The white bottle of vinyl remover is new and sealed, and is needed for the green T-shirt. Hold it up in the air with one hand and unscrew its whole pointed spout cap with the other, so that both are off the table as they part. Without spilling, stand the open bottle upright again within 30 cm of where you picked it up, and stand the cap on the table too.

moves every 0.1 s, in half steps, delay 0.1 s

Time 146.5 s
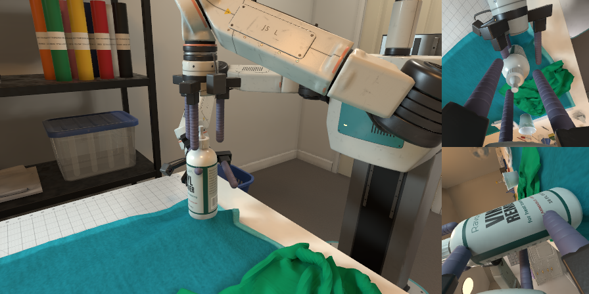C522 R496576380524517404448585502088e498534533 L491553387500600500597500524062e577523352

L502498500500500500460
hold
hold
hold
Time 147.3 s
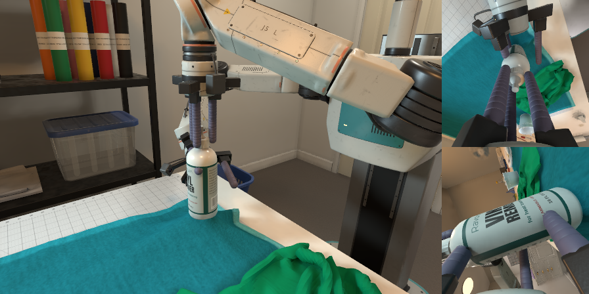C522 R496576380524517404448585502088e498534533 L491553387500600500597500524031e577523352

L504498499500460500500
L504498499500438500500
L504496501500420500500
R502496500502506500500 L504496501502406500500e506466499
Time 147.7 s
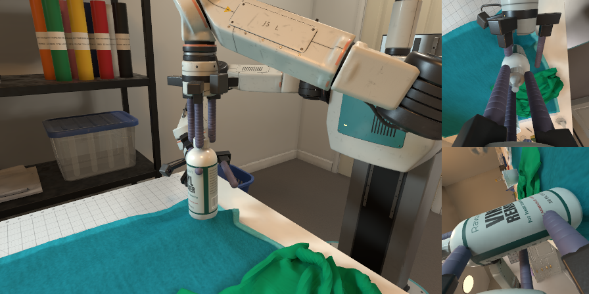C522 R496576380526517405448585501088e498534532 L491553387500600500587500549031e578519351

R502498500 L506496501502402500500
R502498498500502502500 L506498501500404498500e505468505
L504498503502406498500
L504496503502406498500
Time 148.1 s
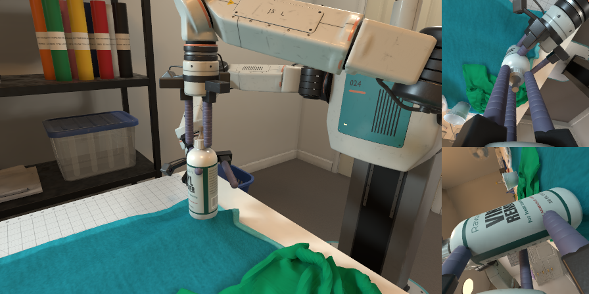C522 R496576380523518404448585503088e498534533 L491553387499600499533501594031e580511350

L505494503502406498500e506468511
L505494503504406499500
L505496503504406499500
L504496503504406499500e503472515
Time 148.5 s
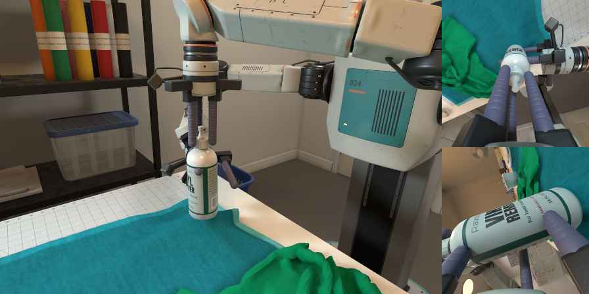C522 R496577380523518404448585504088e498533533 L491553387500600498454501589031e583500353

L503496505504406499500
L504498503504404501500
L505496503504406501500e505476515
R504496499 L505496503504406501500
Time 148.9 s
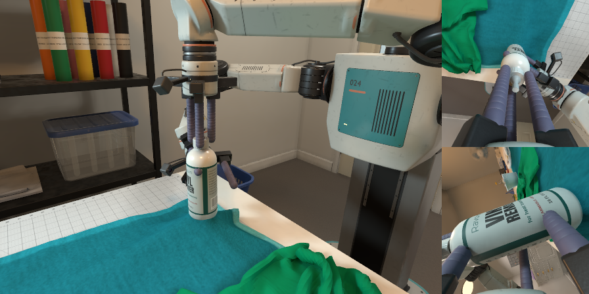C522 R496577380523518404448585504088e498533532 L491553387500600498410501544031e584494356

L503498505506406501500
R502496500 L503496505506406501500e502478519
L503496505504406501500
L504496503504406501500e500480520
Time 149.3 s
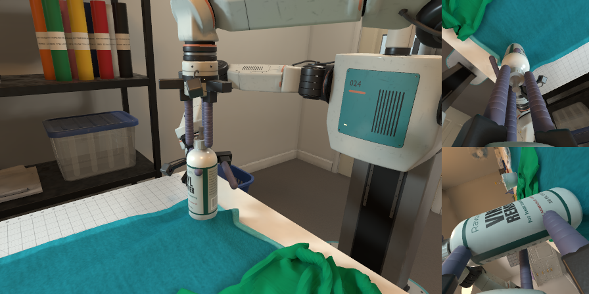C522 R496577380523519405447585504088e499533533 L491553387500600499406500465031e586485362

L504496503504406501500
L504496503504406503500
L504496503504404503500e501482527
L502496502504402503500
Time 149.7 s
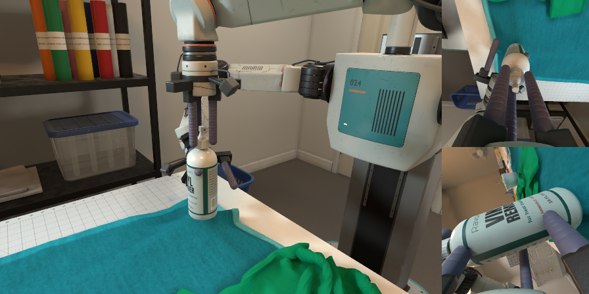C522 R496577380523519404447585504088e498533533 L491553387501600499445499416031e587480366

L502498502504402503500
R504496499 L502496502504402503500e498486528
L504496503504402503500
L504498503504404503500
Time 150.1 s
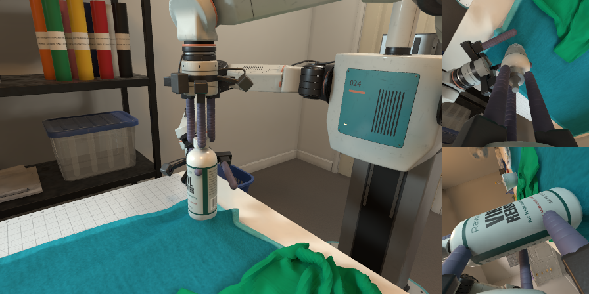C522 R496577380523518404447585504088e498533533 L491553387501600499517499402031e588475374

L502496502502406502500
R502496498 L502496502502406502500e496494528
L502498502502410502500
R504500499 L504498501504420503500
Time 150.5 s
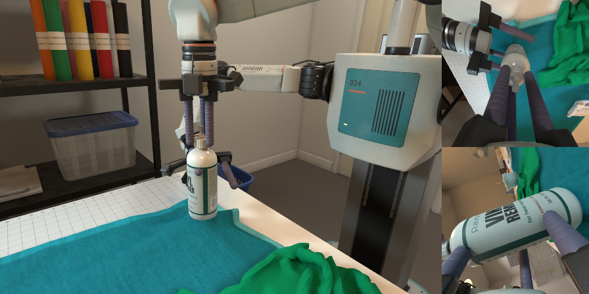C522 R496577380523518404447585503088e498534533 L491553387501600499579498438031e588472382

L504496501502428502500
R502498500 L502496500502430502500e496504507
R502500500 L502496502502432502500e496506491
R502502498 L502496498502432502500e497506487
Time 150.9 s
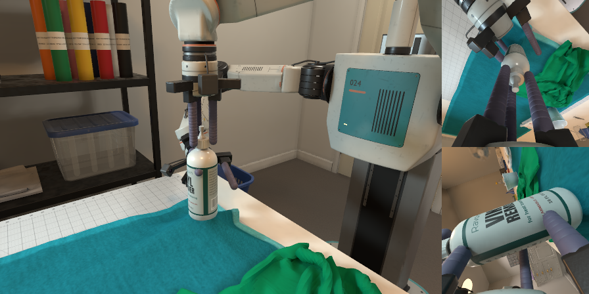C522 R496577380523518404447585503088e498534533 L491553387501600499600499492031e588471387

R504502499 L504494499502432502500e497506493
R504504499 L504494501502434502500e495506493
L504494501502444500500
R502498500 L504498501500470500500
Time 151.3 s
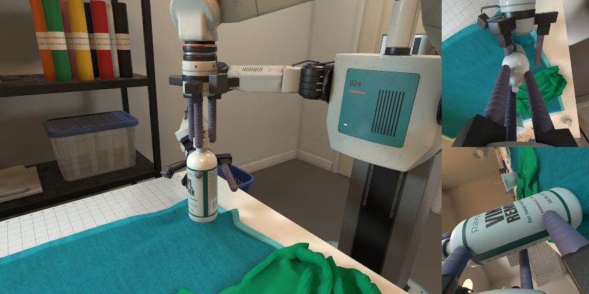C522 R496578380523518404448585503088e498535532 L491553387500600500590500543031e588470386

hold
L504498499500500500500
hold
hold
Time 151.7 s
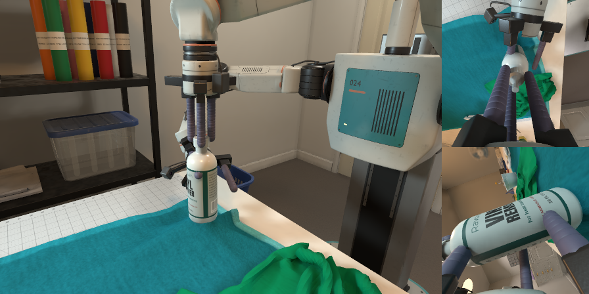C522 R496579380523517404448585503088e498535532 L491553387500600500584500554031e588470387

R504500501500498500500 L502486498
R504506501 L506476499
R502516500 L524482503
R504522499 L546494505
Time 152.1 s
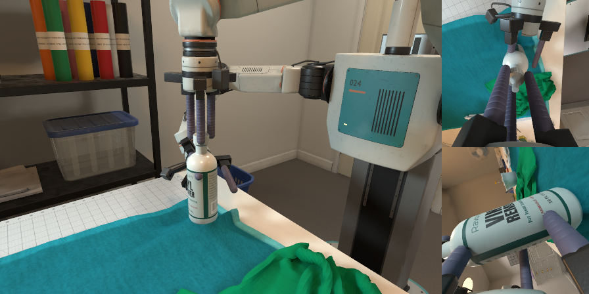C522 R496580380524517405448585502088e498536532 L491551387500600500584500554031e589470387

R506530499 L566504506
R506532501 L582514507e553458492
R506528501 L592528509e555460491
R504522499500498500500 L594540509e550466496
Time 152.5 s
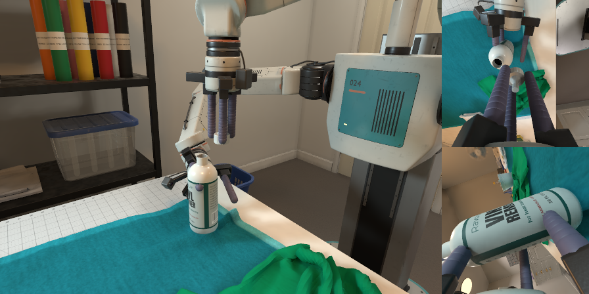C522 R497587380524517404448585503088e498541531 L506553389499600500584500554031e603458387

R502514500 L588552508e539474498
R502508500 L580564508e527484497
L572572507e515492497
L566578506e502500498
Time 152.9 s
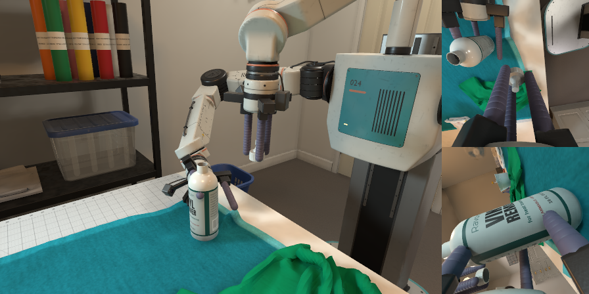C522 R497591380525517405448585502088e498542530 L523564391500600500584500554031e610453387

L556584505e488506500
L548590506e476514499
L538594504e463522501
R502498500 L530594502e455528501
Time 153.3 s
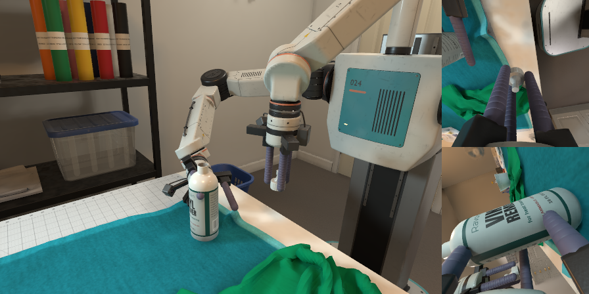C522 R497591380525517405448585502088e498542530 L535583392500600500584500554031e609454387

L522586502e451532500
L516576501e453534502
L508558500e461530502
L506542501e469526500
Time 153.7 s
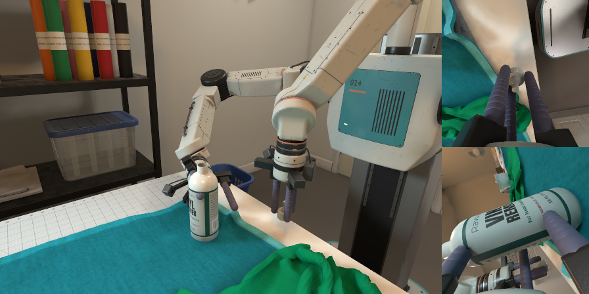C522 R497591380525517405448585502088e498542530 L540603392501600501584499554031e599460388

L504526501
L502516500
hold
hold
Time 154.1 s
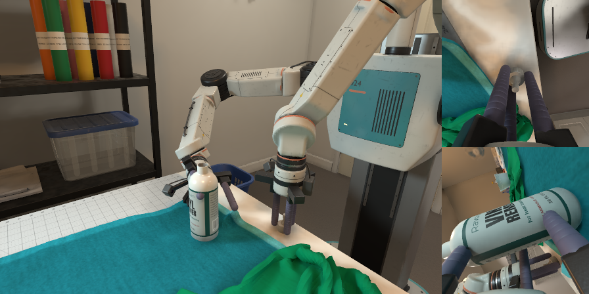C522 R497591380525517405448585502088e498542530 L540610393500600501584500554031e595464388

L502498500
hold
hold
hold
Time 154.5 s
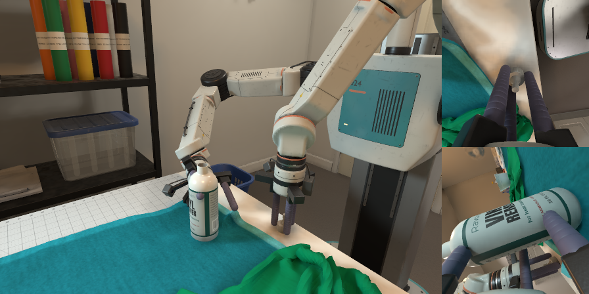C522 R497591380525517405448585502088e498542530 L540610393500600500584500554031e595464388

R502500498500500500527 L502498498500500500530
hold
R502498500
hold
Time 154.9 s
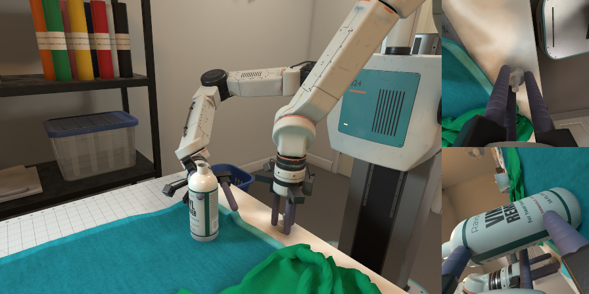C522 R497591380525517405448585502089e498542530 L540610393500600500584500554035e595464388

hold
L502498500
hold
R501494513 L502486500
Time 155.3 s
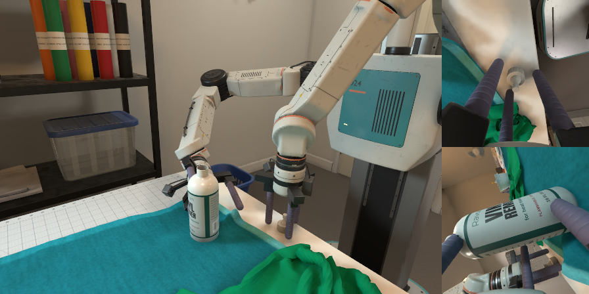C522 R497591380525517405448585502115e498542530 L540610393500600500584500554062e595464388

R498490530 L502470498
R492484549 L504448499
R487480565 L504432501
R484474578 L502416500
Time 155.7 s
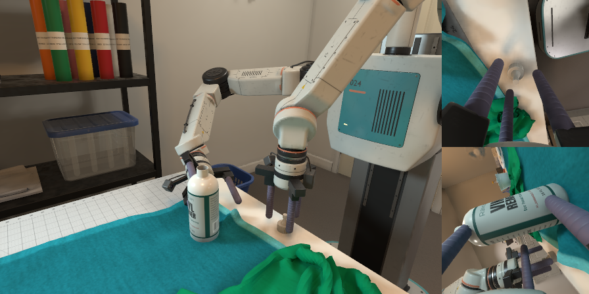C522 R495589388525517405448585502115e501539539 L540601392500600500584500554062e602458388

R481470584 L502408500e555466491
R485466572 L502416500e547472489
R489466555 L502434498e534482495
R494478529 L502462498
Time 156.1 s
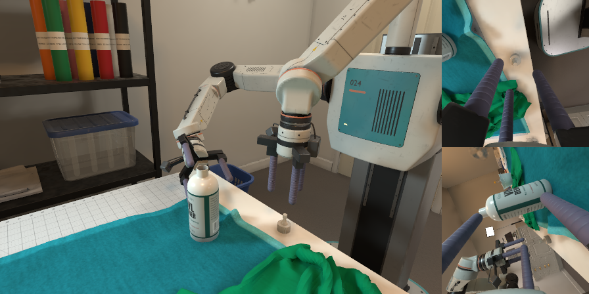C522 R491583404524517405448585502115e508535550 L540585393500600500584500554062e611452387

R498492510 L502486498
L500498498
hold
hold
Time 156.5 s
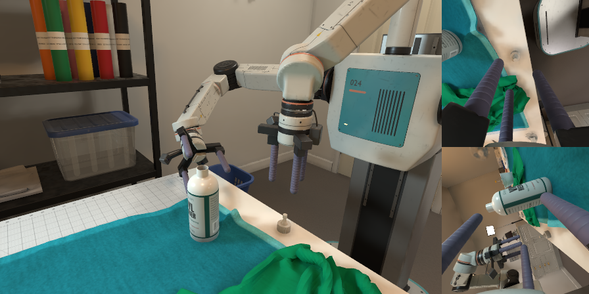C522 R490581408525517405448585502115e510535553 L540580392500600500584500554062e614451387

hold
hold
hold
hold
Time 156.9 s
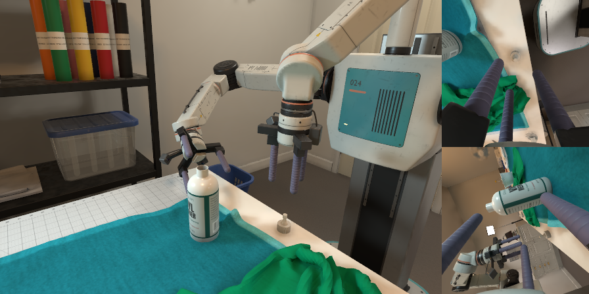C522 R490581408525517405448585502115e510535553 L540580392500600500584500554062e614451387

hold
hold
hold
hold
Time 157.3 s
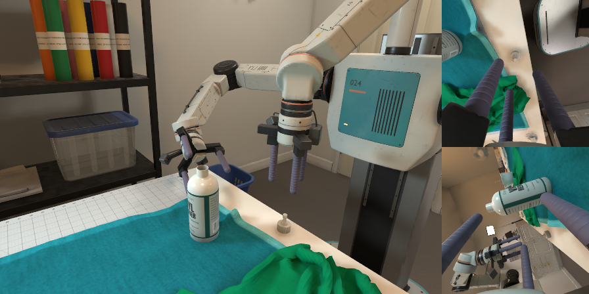C522 R490581408525517405448585502115e510535553 L540580392500600500584500554062e614451387

done
